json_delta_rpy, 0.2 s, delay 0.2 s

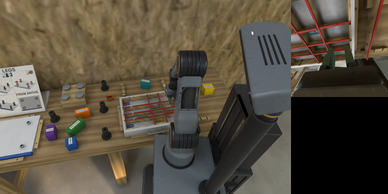R 74 -337 118, 1 0 -100, -97 -25 -1, 28. Base. Camera 192 444 957, 4 -69 -73, -100 -5 -1

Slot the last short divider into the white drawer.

{"arm": {"position": {"x": -40.0, "y": -1.9, "z": -6.4}, "rotation": {"roll": -0.1, "pitch": 0.1, "yaw": 0.5}}}
